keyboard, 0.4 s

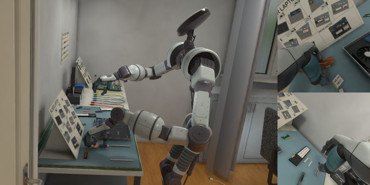R -249 573 2098, -41 91 -1, -85 -38 -35, 46, tips 21 25 153, 34 91 155, 9 92 155. L -177 739 1479, -3 100 -1, 99 3 10, 28, tips 24 -25 134, 25 -91 135, 9 -54 92. Base. Camera 751, 3 25 97, 99 -11 0

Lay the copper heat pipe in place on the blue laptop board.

R> x1 L> x10 thumb 0 -4 0 index 1 7 0
